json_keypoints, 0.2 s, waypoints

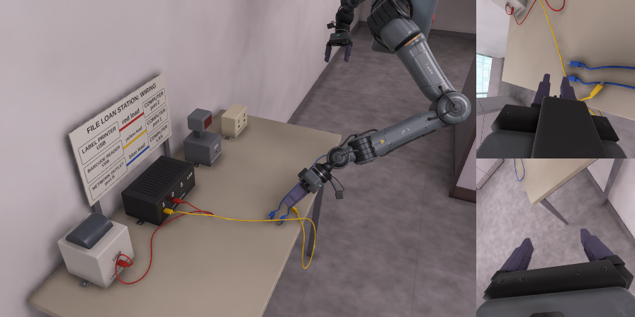R 269 -266 1008, -5 62 -78, 92 -27 -27, 94. L 193 660 865, 53 58 -62, -4 -71 -70, 24. Base. Camera -46 1593 1708, 34 -74 -58, -91 -41 0
{"right": {"points": [275.2, -340.1, 1101.7, 216.1, -250.8, 1023.0, 321.6, -281.2, 992.0]}, "left": {"points": [129.3, 590.4, 938.7, 192.3, 644.3, 849.2, 194.2, 675.4, 880.1]}, "base": [0.0, 0.0, 0.000]}

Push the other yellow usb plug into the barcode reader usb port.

{"right": {"points": [275.2, -339.8, 1101.7, 216.2, -250.5, 1022.9, 321.6, -280.9, 992.0]}, "left": {"points": [120.2, 599.1, 944.0, 188.0, 635.2, 849.2, 192.1, 670.0, 875.6]}, "base": [0.1, 0.1, 0.000]}
